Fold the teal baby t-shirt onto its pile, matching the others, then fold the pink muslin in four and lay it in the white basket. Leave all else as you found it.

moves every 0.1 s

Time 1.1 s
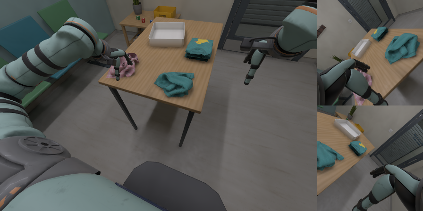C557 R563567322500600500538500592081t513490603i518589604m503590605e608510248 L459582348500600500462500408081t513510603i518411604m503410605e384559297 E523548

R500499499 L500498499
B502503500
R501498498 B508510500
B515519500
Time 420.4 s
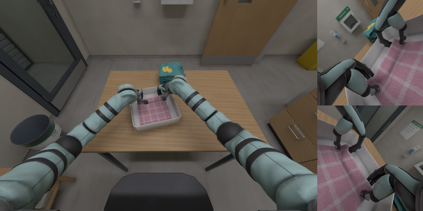C553 R504638371494600504446494584023t513522604i518557606m504557605e563599291 L473638363504600506492507401023t513478604i518443605m503443605e420606282 E500548

R501496499 L500497499
R501495499 L500495499
R500494499 L501494499
R500494499 L501494499e498496504
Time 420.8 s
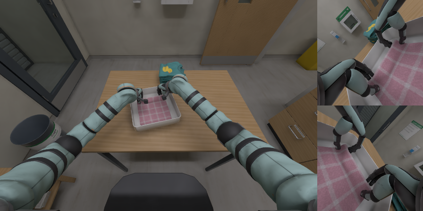C553 R504636371494600504446494584023t513522604i518557606m504557605e563599291 L473637363504600506492507401023t513478604i518443605m503443605e420605282 E500548

R501492498 L500492498
R501490498 L500490498
R501489498501500501500 L500488498501500500500
R500488498 L500488498
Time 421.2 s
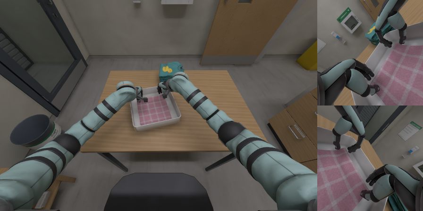C553 R504633371493600505446493584023t513522604i518557606m504557605e564599291 L473633363504600507492507401023t513478604i518443605m503443605e419604283 E500548

R500488498 L500488498
R500488498501500500500 L500488499501500500500
R501487496502500501500 L501487497502500500500
R502485494502500501500 L502484495503500499500
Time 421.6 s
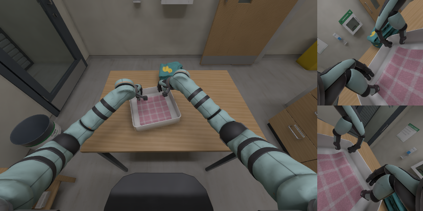C553 R504628370492600506446491584023t513522604i518557606m504557605e566599291 L473628362504599509492509401023t513478604i518443605m503443605e418604283 E500548

R502483493502500502500 L502483493503500499500
R502483493502500502500 L502484493503500500500
R502484494502500502500 L501484493503500500500
R501484494503500501500 L501484494503500500500
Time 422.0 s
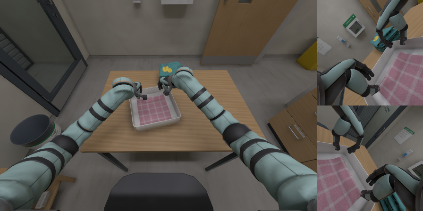C553 R505621368490599510446486583023t513522604i518557606m504557605e568600290 L473621360505599514492514401023t513478604i518443605m503443605e417604282 E500548

R501489495 L501489496
hold
R500498499
hold
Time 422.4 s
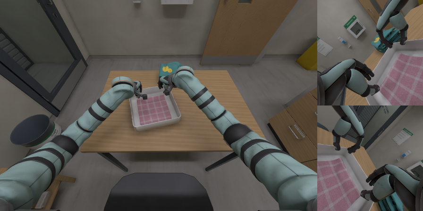C553 R505619367490599511446485583023t513522604i518557606m504557605e569600290 L474619359505599515492515401023t513478604i518443605m503443605e417604282 E500548

R500498499500500501500t500498500i500501500m500501500 L500498498t500502500i500498500m500498500
R505495494501501501500t500493500i500507500m500507500 L497495494501501499500t500508500i500492500m500492500
R510492487502502502500t500487500i500512500m500512500 L494491490502503499500t500513500i500487500m500487500
R512490484502503502500t500484500i500516500m500516500 L492490487503504499500t500517500i500483500m500483500
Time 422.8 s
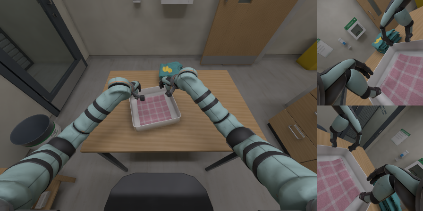C553 R508617364488598513448483584039t513514605i518565606m504565605e572601288 L472617356506598517489517402041t513487604i518434605m503434605e415604280 E500548

R513489484502503502500t500482500i500518500m500518500 L491490487503505499500t500518500i500482500m500482500
R513490484503502502500t500482500i500518500m500518500 L490490487502505499500t500518500i500482500m500482500
R513490484503502503500t500484499i500515499m500516500 L491490487502504499500t500515498i500487499m500485499
R513490485502503503500t500490498i500509498 L492490488502504498500i500492499m500491500
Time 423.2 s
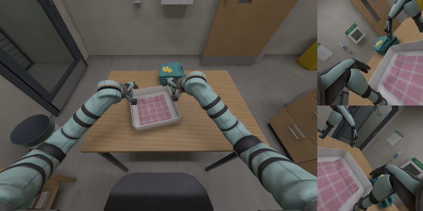C553 R513614358485597517452478585078t513494605i518586605m503585606e578605282 L468614352509598520483521404080t513507604i518413605m503415605e408605276 E500548

R513490484502503502500 L491489488503504498500t500504499
R513490484502502502500 L491490487503504499500
R513490484502502502500 L491490487502504499500
R516492484502502502500t500499500 L489492487502504499500
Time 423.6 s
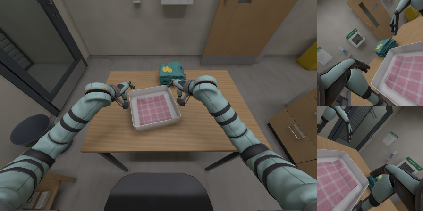C553 R519609351482596522457472586081t513490603i518586605m503589605e583608277 L464609346513596523477526406081t512511603i518411604m503410606e402604272 E500548

R519495484502502502500 L487494486503503498500
R521496483502501502500 L486495486503503498500
R522495483502501501500 L486496486502503499500
R522495484502502501500 L486496486502503499500
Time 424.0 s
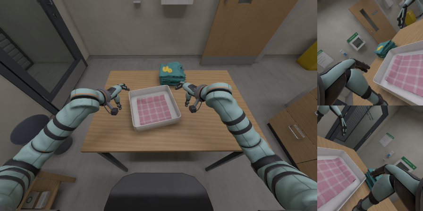C553 R528608344481595526459468586081t513489603i518586605m503589605e591610269 L458608341516595526474530408081t512511603i518411604m503410606e394603264 E500548

R522496484502502502500 L486496486503503498500e482493481
R522496483502501502500 L486496487503503498500
R522496483502501502500 L486496486503503499500
R522496484502501502500 L487496486502503499500
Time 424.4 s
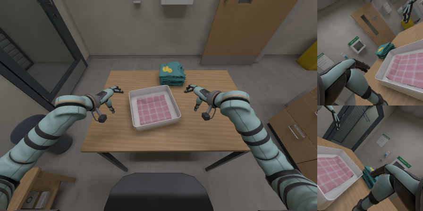C553 R538606337478593529462464585081t513489603i518586605m503589605e599610259 L452606335520593530470535411081t512511603i518411604m503411606e386600255 E500548

R522496484502502501500 L487496486502503498500
R522496484502502501500 L486496486503503498500
R522496483502501502500 L486496486503503499500
R522496483502501502500 L486496486502503499500
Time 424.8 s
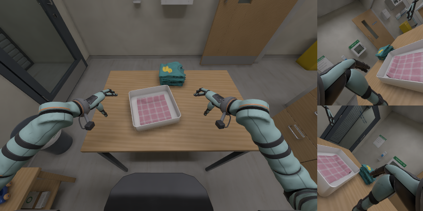C553 R548605330476591533465460585081t513489603i518586605m503589605e606609247 L446605330524592533467539414081t512511603i518411604m503411606e380596245 E500548

R521496484502502502500 L486496487502503499500
R514497489 L491497491502502499500
hold
R501499500
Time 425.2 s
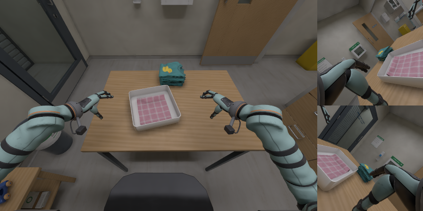C553 R552604327475591535467459585081t513489603i518586605m503589605e610608240 L442604327525591534465541416081t512511603i518411604m503411606e376593239 E500548

hold
hold
hold
hold
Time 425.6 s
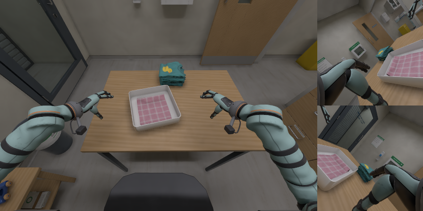C553 R552604327476591534467459585081t513489603i518586605m503589605e610607240 L442604327525591534466541416081t512511603i518411604m503411606e376593239 E500548

hold
hold
hold
hold
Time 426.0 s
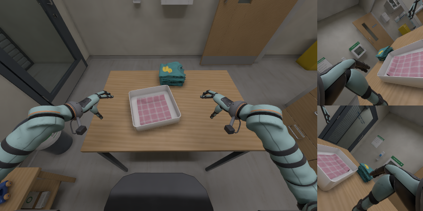C553 R552604327476591534467459585081t513489603i518586605m503589605e610607240 L442604327525591534466541416081t512511603i518411604m503411606e376593239 E500548

L500498499
hold
hold
hold
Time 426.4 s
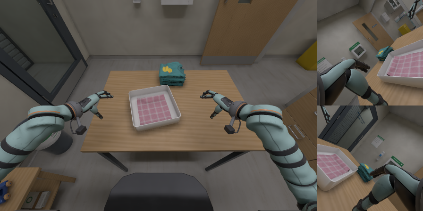C553 R552604327476591534467459585081t513489603i518586605m503589605e610607240 L442604327525591534466541416081t512511603i518411604m503411606e376593239 E500548

done
